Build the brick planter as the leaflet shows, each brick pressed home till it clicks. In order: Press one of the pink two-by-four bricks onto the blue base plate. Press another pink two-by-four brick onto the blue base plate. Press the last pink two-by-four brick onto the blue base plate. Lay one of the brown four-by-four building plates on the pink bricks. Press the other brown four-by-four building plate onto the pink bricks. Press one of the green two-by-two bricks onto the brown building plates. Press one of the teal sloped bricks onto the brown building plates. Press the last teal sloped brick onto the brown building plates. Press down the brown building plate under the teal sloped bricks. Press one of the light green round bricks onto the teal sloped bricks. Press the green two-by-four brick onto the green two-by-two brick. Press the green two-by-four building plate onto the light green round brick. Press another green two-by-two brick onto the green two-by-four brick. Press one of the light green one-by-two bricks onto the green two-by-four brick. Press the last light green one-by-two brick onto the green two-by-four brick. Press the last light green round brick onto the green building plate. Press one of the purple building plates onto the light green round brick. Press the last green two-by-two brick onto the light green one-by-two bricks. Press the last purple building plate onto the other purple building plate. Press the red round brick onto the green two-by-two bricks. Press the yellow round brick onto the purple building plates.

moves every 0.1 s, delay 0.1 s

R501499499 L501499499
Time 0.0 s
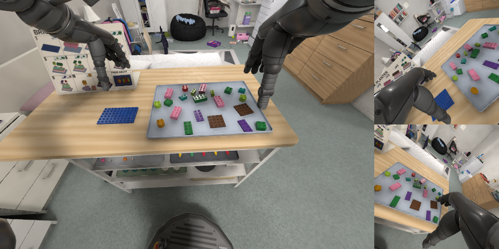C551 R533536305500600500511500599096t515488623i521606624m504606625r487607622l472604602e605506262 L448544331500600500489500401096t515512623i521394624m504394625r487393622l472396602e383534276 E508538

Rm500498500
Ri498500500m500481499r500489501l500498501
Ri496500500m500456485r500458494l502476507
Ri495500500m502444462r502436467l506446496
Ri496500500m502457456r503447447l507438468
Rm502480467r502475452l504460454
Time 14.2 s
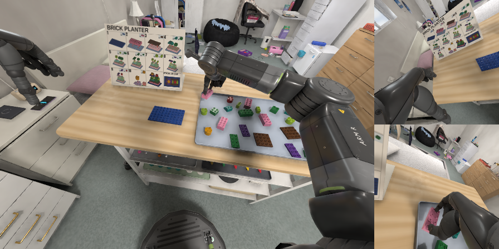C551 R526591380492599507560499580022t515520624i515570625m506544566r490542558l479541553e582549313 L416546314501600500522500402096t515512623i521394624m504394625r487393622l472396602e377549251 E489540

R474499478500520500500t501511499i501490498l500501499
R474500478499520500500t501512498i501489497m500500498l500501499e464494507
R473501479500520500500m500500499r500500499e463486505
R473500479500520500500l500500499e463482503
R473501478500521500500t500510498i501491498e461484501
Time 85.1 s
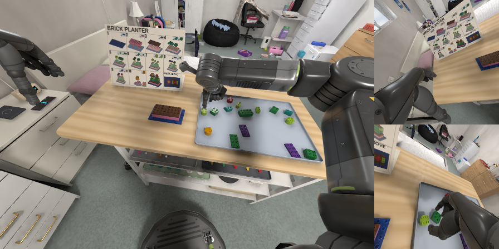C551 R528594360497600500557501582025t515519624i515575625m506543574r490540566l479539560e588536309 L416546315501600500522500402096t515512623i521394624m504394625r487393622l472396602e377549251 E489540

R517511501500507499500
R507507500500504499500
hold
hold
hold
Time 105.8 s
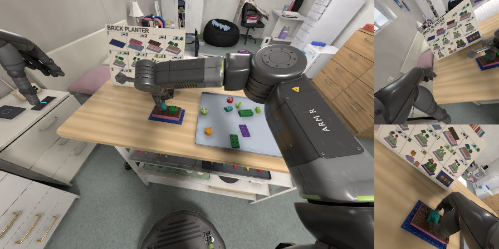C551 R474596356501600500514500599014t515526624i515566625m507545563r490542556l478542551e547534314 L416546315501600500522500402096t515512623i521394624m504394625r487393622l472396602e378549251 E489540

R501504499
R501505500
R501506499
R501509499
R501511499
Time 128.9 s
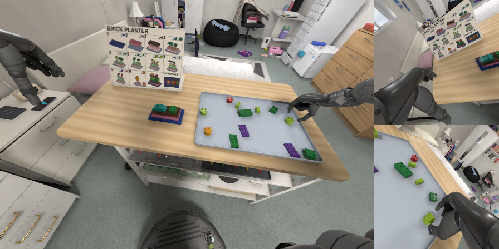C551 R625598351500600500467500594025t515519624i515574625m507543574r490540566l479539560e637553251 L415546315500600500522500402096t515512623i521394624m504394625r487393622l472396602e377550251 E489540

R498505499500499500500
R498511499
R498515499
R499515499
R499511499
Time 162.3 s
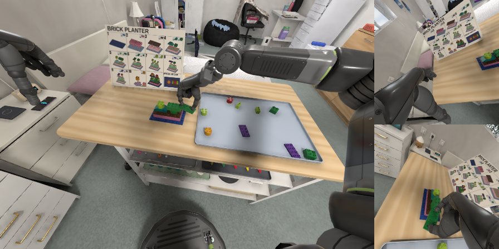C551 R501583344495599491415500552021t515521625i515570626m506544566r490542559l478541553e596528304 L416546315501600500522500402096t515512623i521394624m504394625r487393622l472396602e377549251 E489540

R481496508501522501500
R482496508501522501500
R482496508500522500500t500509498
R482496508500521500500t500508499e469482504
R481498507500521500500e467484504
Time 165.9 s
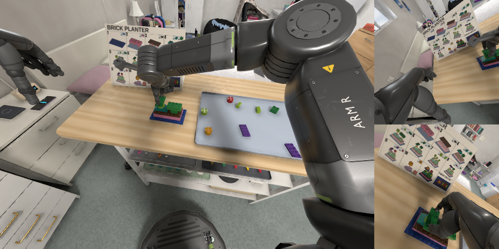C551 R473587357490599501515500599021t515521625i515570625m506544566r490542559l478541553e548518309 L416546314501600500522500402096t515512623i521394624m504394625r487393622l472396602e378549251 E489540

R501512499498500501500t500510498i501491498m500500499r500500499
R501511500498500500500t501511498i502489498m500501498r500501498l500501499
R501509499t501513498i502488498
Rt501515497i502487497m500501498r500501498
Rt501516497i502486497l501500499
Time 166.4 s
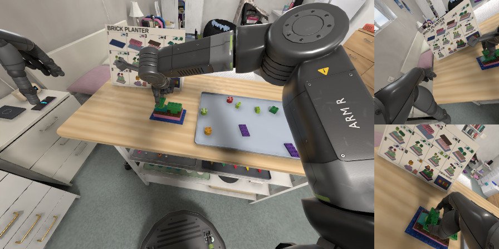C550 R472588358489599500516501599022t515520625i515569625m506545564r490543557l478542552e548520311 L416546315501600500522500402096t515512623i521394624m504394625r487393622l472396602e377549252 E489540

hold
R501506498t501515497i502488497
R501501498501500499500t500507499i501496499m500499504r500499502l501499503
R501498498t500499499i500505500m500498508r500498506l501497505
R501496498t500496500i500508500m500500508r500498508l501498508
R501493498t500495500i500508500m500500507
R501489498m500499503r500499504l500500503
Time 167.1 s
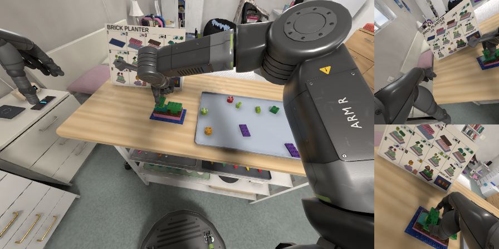C551 R473588357490599501516501599024t515520624i515573625m506543570r490541562l479539556e548519309 L416546315501600500522500402096t515512623i521394624m504394625r487393622l472396602e378549251 E489540

R509486499500501500500t500501500i500498500m500499503r500500502l500500501
R523487501500503500500t500503500m500500501e518491497
R538490502500504500500e527488496
R550494503500505499500
R556497502499506499500
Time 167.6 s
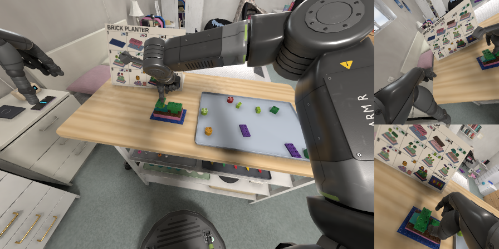C551 R480583358490599502519500598026t515519625i515575625m506543574r490540566l479539559e555515308 L416546314501600500522500402096t515512623i521394624m504394625r487393622l472396602e378549251 E489540

R559500503499507499500
R558501503499507499500e543499492
R558502503499507499500e540499490
R558502502499507499500e540500488
R559502502499507498500
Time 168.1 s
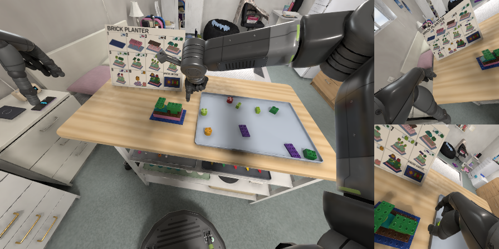C551 R508583360491600502529501596025t515519625i515575625m506544574r490540566l479539559e576514305 L416546315501600500522500402096t515512623i521394624m504394625r487393622l472396602e377549251 E489540

R558502502499506498500
R557504503499506499500e541517488
R558504503499507499500e542520486
R558505503499507499500
R557504502500507498500e537521483
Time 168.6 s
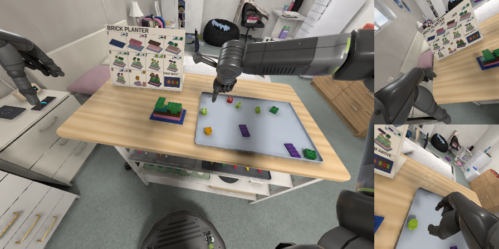C551 R536585362493600501540502592025t515519625i515575625m506544574r490540566l479539559e597519299 L416546315501600500522500402096t515512623i521394624m504394625r487393622l472396602e377549251 E489540

R557505502500507498500e533519482
R557505502500507499500
R557505503499507499500
R556505503499506498500e526522481
R556506503500506498500e523520481
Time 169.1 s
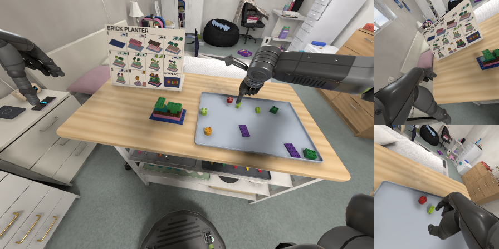C551 R565588365495600501551502586025t515519625i515575625m506544574r490540566l479539559e613528290 L416546315501600500522500402096t515512623i521394624m504394625r487393622l472396602e377549251 E489540

R557507502500507498500
R556506502500507499500
R556507502500507499500
R556508503500507498500
R551509502500506498500
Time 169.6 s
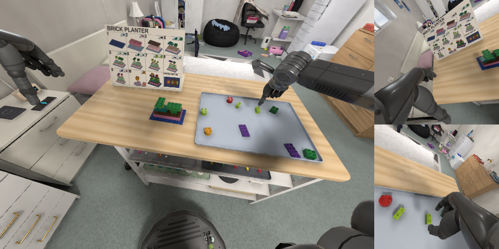C551 R593592367497600500560501580025t515519625i515575625m506544574r490540566l479539559e624537281 L416546315501600500522500402096t515512623i521394624m504394625r487393622l472396602e377549251 E489540

R544510501500505498500
R534509501500504499500
R523508501500503499500
R513506500
hold
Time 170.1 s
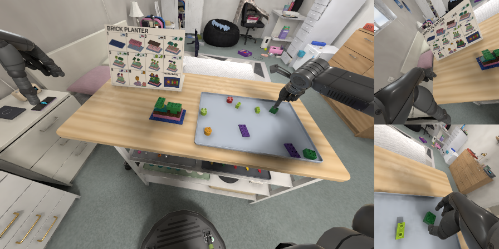C551 R613597369499600500566501575025t515519625i515575625m506544574r490540566l479539559e627541276 L415546315500600500522500402096t515512623i521394624m504394625r487393622l472396602e377549251 E489540

hold
hold
hold
R499498499500501500500
R499502499
R498507499
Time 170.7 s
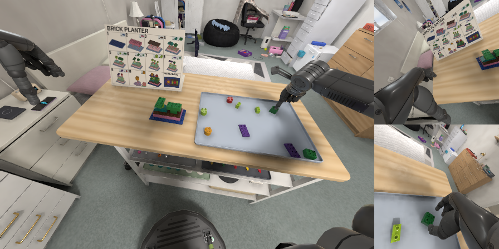C551 R614598369500600500567500574025t515519625i515575625m506544574r490540566l479539559e627542276 L416546315500600500522500402096t515512623i521394624m504394625r487393622l472396602e377549251 E489540

R498513499
R498514499
R499513499
R499509499
R499504499
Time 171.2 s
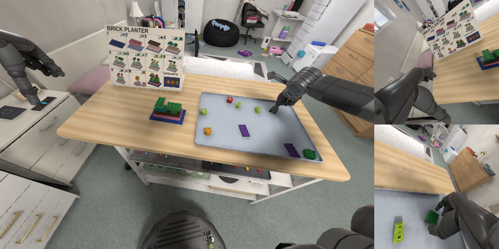C551 R614604369500600500567500574025t515519625i515575625m506544574r490540566l479539559e627543277 L416546315500600500522500402096t515512623i521394624m504394625r487393622l472396602e377549251 E489540

hold
hold
Rt500503500i500497500
Rt500505500i500495500
hold
Rt500505500i500495500
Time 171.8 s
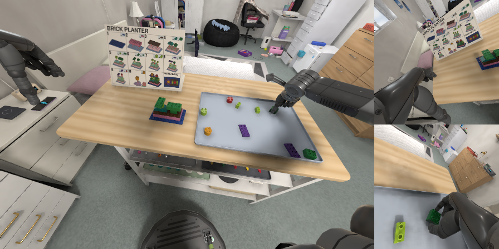C551 R614606369500600500567500574020t515522625i515572625m506544574r490540566l479539559e627543277 L416546315500600500522500402096t515512623i521394624m504394625r487393622l472396602e377549251 E489540

Rt500505500i500495500
Rt500505500i500495500
Rt500507498i501493498
R500499499t502521494i503480494m500500497r500500498l500501498
Rt503533486i505468486r500500497l501500497
Rt504536484i506465484m500500497
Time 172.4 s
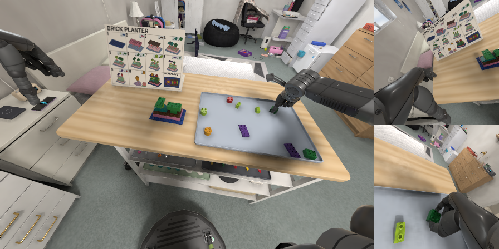C551 R614606369500600500567500574014t515526624i515568625m506544573r490540565l479539558e627543277 L416546315501600500522500402096t515512623i521394624m504394625r487393622l472396602e377549251 E489540

Rt504536484i505464483m500500497r500500497l501500497
Rt505535485m500500497r500500497
Rt506535485m500500497l500500498
Rm500500497r500500497l500500498
hold
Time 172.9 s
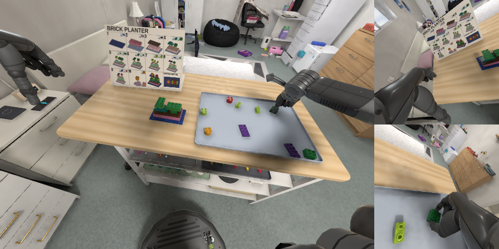C551 R614606369500600500567500574013t514528624i516567625m506544568r490540561l479539555e627543277 L416546315501600500522500402096t515512623i521394624m504394625r487393622l472396602e377549251 E489540

Ri505464484m500500497r500501497l500501498
hold
Rt506536485m500500497r500501498l500501498
R498498499
hold
Rm500501499r500501499l500501499
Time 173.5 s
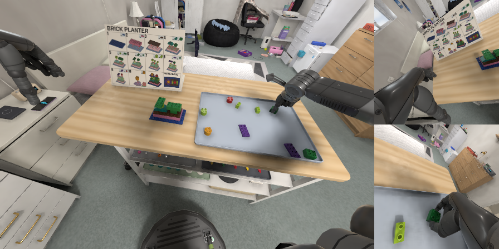C551 R614606369500600500567500574013t515528624i516567625m506544564r490541557l479541552e627543277 L416546315500600500522500402096t515512623i521394624m504394625r487393622l472396602e377549251 E489540

hold
hold
R499494499r499501499
R498490499
R494485499501499500500
R488482498500497500500
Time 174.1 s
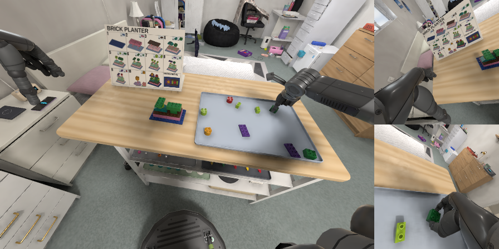C551 R613604369500600500567500574014t515527624i516567625m506545563r490542556l478542551e627543277 L416546315500600500522500402096t515512623i521394624m504394625r487393622l472396602e377549251 E489540

R475479497500496499500
R461478496500494500500
R451480494500493500500e493490511
R446482494500493500500e488487513
R442484494500493500500e486485517
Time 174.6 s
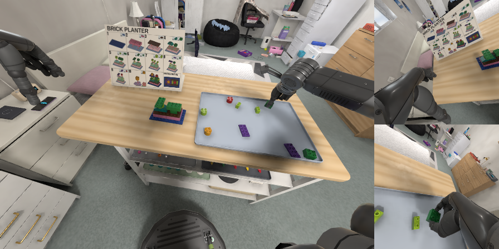C551 R599595367500600500561500579014t515527624i516567625m506545563r490543556l478542551e625541279 L416546315500600500522500402096t515512623i521394624m504394625r487393622l472396602e377550251 E489540

R441487493500493500500e483486520
R442487494500493500500
R442488494500492500500t506536484
R442490493499492500500
R441491493499492500500e472485524
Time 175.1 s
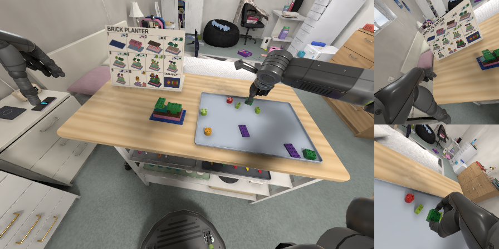C550 R571589364500600501551499586014t516527624i516567625m506545563r490543556l478542551e617534288 L416546315501600500522500402096t515512623i521394624m504394625r487393622l472396602e377550251 E489540

R441492494500493500500e469484524
R441492494500493501500e467485523
R441493494500492501500
R442492494500492501500
R441494493500492500500
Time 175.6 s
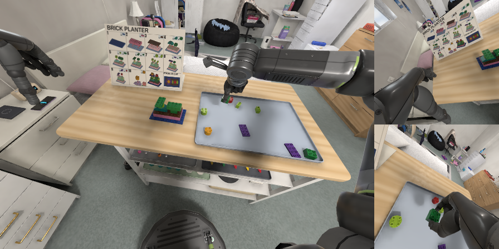C551 R542585360500600500540500592013t518528624i516567625m506545563r490543556l478542551e602527299 L416546315501600500522500402096t515512623i521394624m504394625r487393622l472396602e377549251 E489540

R442495493500493500500e459493520
R441496494500493500500e457493518
R441496494500493501500e455492515
R442499494500492501500
R444498494501492501500
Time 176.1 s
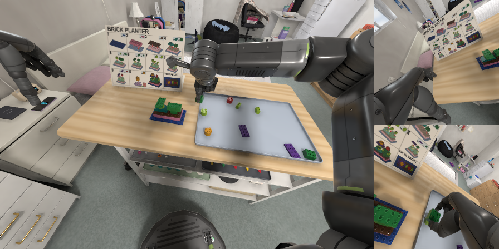C550 R513584357500600500528500596013t518528624i516567625m506545563r490543556l478542551e581524309 L416546315501600500522500402096t515512623i521394624m504394625r487393622l472396602e377550251 E489540

R449500494500493500500
R458502495500495500500t503535485e464501506
R470504496500496500500
R482505498501497501500
R492504499
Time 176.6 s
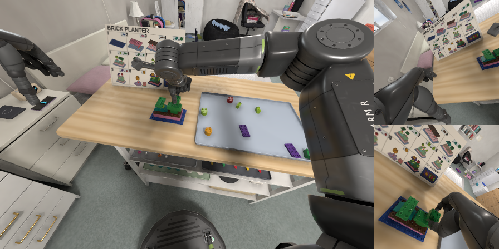C551 R490584354501600500517500598014t518528624i516567625m506545563r490543556l478542551e562524312 L416546315501600500522500402096t515512623i521394624m504394625r487393622l472396602e378549251 E489540

hold
R501499499
hold
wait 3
R503500499
Rt502535485i506464483
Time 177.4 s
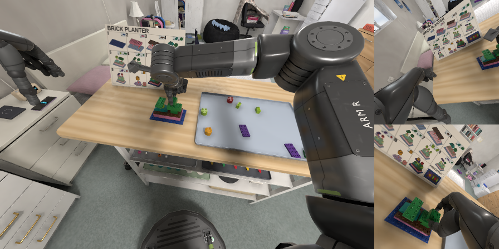C551 R487586354500600500516500599014t518528624i516567625m506545563r490543556l478542551e560524312 L416546315501600500522500402096t515512623i521394624m504394625r487393622l472396602e377549251 E489540

hold
hold
R502500499500497500500
R504500499500494500500
R504501499
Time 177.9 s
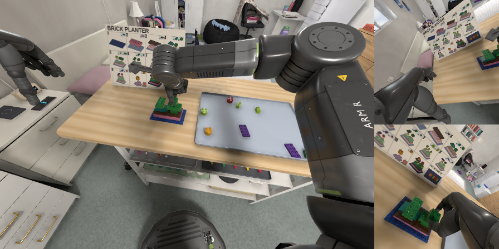C551 R488586354500600500514500599013t517527624i515567625m506545563r490543556l478542551e561525312 L416546315501600500522500402096t515512623i521394624m504394625r487393622l472396602e377549251 E489540

R502502499
R501504499
R501504499t501535485
R501505499
R501506499
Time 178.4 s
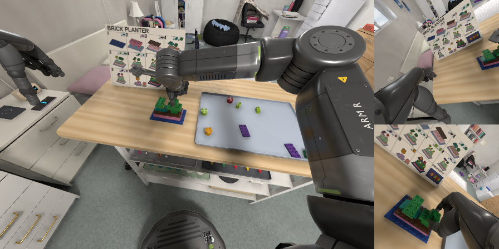C551 R488588354500600500511500599013t517528624i515567625m506545563r490543556l478542551e563526313 L416546315501600500522500402096t515512623i521394624m504394625r487393622l472396602e377549251 E489540

R501508499
R501510499
R502510500
hold
hold
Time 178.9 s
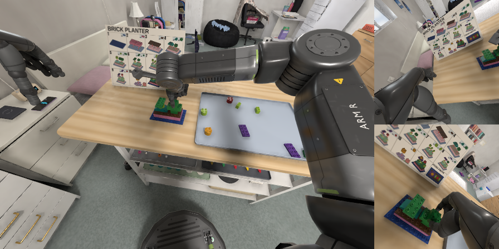C550 R488590355499600501511499599014t516527624i515567625m506545563r490543556l478542551e563527314 L416546315501600500522500402096t515512623i521394624m504394625r487393622l472396602e377550252 E489540

R501502499t500519494i503481494
R501498499t500501500i500500501
R501497499t500499500i500501500
Rt500499500i500502500
Rt500499499i500502499
R502496499t500498500i500502500
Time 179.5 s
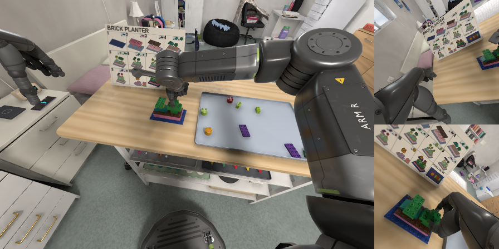C551 R488589354500600500511500599017t516525624i514569625m506545563r490543556l478542551e563527313 L416546315501600500522500402096t515512623i521394624m504394625r487393622l472396602e377549251 E489540

R502491499t499493500i500506500m500499504r500500503l500499503e498493498
R504486500t499495500i500505500m500499507r500499503
R514484502500502500500i500503500m500499508r500498507l501498506
R529488506500505500500m500500506l500499504
R543493509500508500500m500500505r500500504l500500503
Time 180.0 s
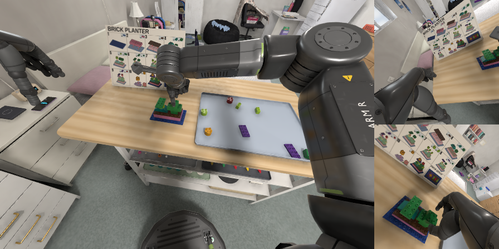C550 R490585355500600500512500599025t515519624i514575625m506543569r490541559l478540554e565524312 L416546315501600500522500402096t515512623i521394624m504394625r487393622l472396602e377550251 E489540

R553497512500510500500r500500502l500500502e536501492
R557501512500510500500r500500502e537502491
R558503512500510500500r500500502e537504490
R557506512500510500500r500500502l501500501e537507489
R557506512500510500500l501500501e534507488
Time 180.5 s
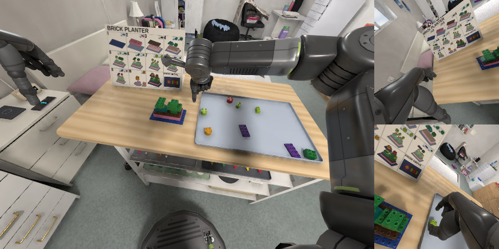C551 R514584361500600500527500596025t515519624i514575625m506543574r490541564l478540558e582524308 L416546315501600500522500402096t515512623i521394624m504394625r487393622l472396602e377549251 E489540

R556508511500510500500e531508488
R556508512500510500500l500499501e529510488
R556509513500510500500e527509487
R555510512500510500500
R555511512500510499500
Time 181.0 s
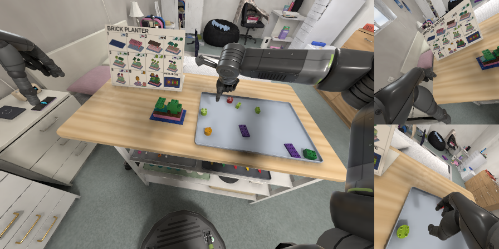C551 R542588368499600500543500590025t515519624i514575625m506543574r490541566l478539559e598529302 L416546315501600500522500402096t515512623i521394624m504394625r487393622l472396602e377549251 E489540

R553512511500510499500
R547513509500509500500
R539513508500508500500e511507493
R527512505500505500500
R516510503501503499500
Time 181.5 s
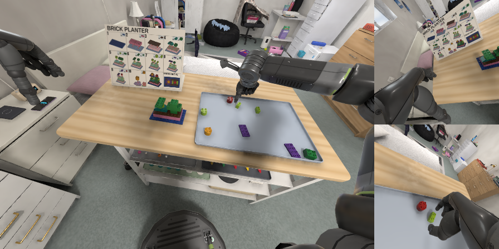C551 R566595374499600500557501582025t515519624i514575625m506543574r490541566l478539560e607534297 L416546315501600500522500402096t515512623i521394624m504394625r487393622l472396602e377549251 E489540

R508507501501502499500
hold
hold
hold
hold
hold
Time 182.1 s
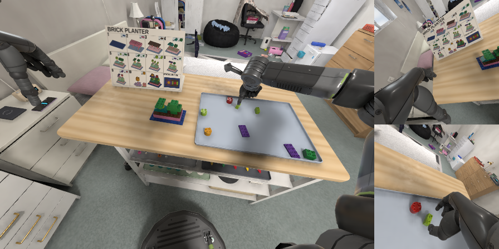C550 R570599375500600500559500581025t515519624i514575625m506543574r490541566l478539560e608536297 L415547315501600500522500402096t515512623i521394624m504394625r487393622l472396602e377550251 E489540

R498499499
hold
R498499498
hold
hold
hold
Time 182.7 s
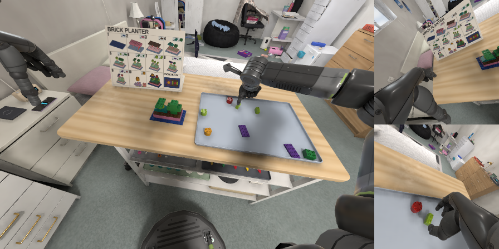C550 R569599375500600500559500581025t515519624i514575625m506543574r490541566l478539560e608536297 L416547315501600500522500402096t515512623i521394624m504394625r487393622l472396602e377550251 E489540

R500504500
R500510500
R500515500499500501500
R500515499
R500511499500500500500
R500507499
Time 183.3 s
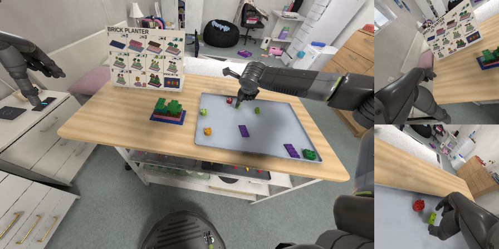C550 R569604375499600499559501581025t515519624i514575625m506543574r490541566l478539560e608538298 L416547315501600500522500402096t515512623i521394624m504394625r487393622l472396602e377550251 E489540

hold
hold
hold
Rt500504500i501495500
hold
hold
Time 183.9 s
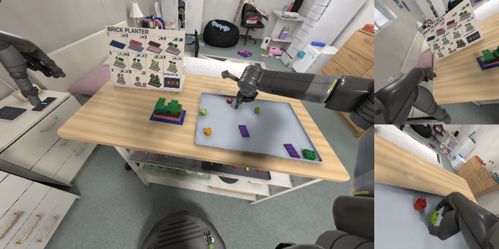C550 R569606375500600500559500581022t515521624i515573625m506543574r490541566l478539560e608539298 L416547315501600500522500402096t515512623i521394624m504394625r487393622l472396602e377550251 E489540

Rt500503500i500496500
Ri500496500
Rt500503500i500496500
Rt500500501i499500500
Rt501512498i502488497m500500499r500500499l501501499
Rt502526492i504474491m500500497r500500497l501501497
Rt504536485i506465484
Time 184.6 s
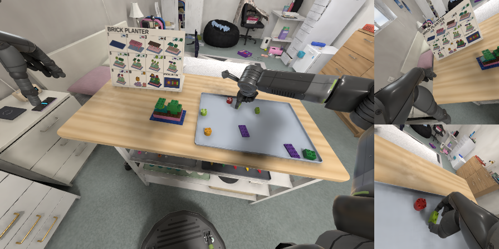C550 R569606375500600500559500581016t515524625i515568625m507543574r490541566l478539559e608539298 L415547315501600500522500402096t515512623i521394624m504394625r487393622l472396602e377550251 E489540

Rm500500497r500500497
Rt504536485i505464483m500500497r500500497l501500498
Rt504535485m500500497l501500498
Rm500500497r500500497l500500498
Rm500500497l500500498
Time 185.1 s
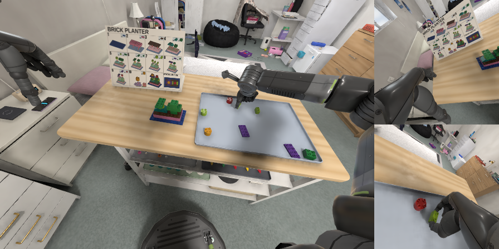C550 R569606375500600500559500581013t515527624i516567625m507544569r490541561l479540555e608539298 L416547315501600500522500402096t515512623i521394624m504394625r487393622l472396602e377550251 E489540

Rm500500497r500501497l500500498
R500495499
R500490499m500500497r500501497l500501498
R496484497500499500500
R490481494500497500500
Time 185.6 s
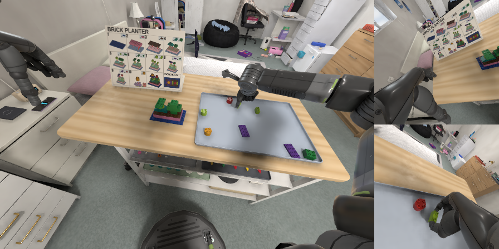C550 R569605375500600500559500581013t515527624i516567625m507544565r490541558l479540553e608538298 L416547315501600500522500402096t515512623i521394624m504394625r487393622l472396602e377550251 E489540

R478477489500495500500m500502499r500501499l500501499e498488499
R467474484500494500500e493484502
R456474479500492500500e488484506
R451476478500492500500e484486508
R448480478500492500500e479486511
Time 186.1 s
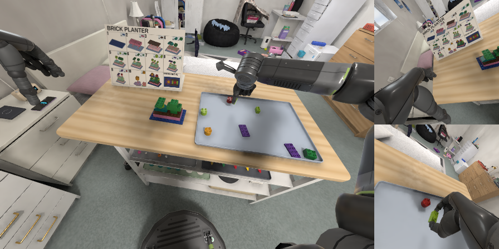C551 R558593369500600500552500585014t515527624i516567625m507545563r490542556l478541551e606532298 L416546315501600500522500402096t515512623i521394624m504394625r487393622l472396602e377549251 E489540

R446482479500492500500e476488513
R444484481500491500500e471486514
R443485483500491500500
R443486487499492501500
R442488489499492501500
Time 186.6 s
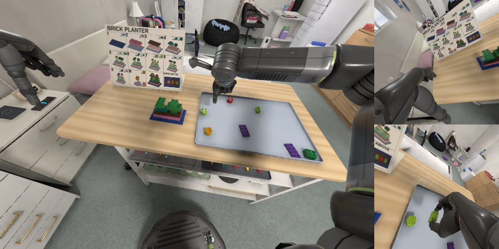C551 R531585359500600500539499592014t515527624i516567625m507546563r490542556l478541551e593525304 L416546315501600500522500402096t515512623i521394624m504394625r487393622l472396602e377549251 E489540

R442490493500492500500e456491514
R442491495500491500500e453491512
R441492497500491500500e451495511
R442494499500492501500e453499509
R449497500500493501500
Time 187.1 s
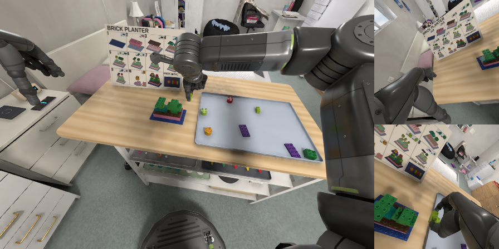C551 R502580355501600499526500597014t515527624i516567625m507546563r490542556l478541551e572521310 L416546315501600500522500402096t515512623i521394624m504394625r487393622l472396602e377549251 E489540

R457499501501493501500
R470503501501495500500
R481505500501497500500
R491504500500499501500
hold
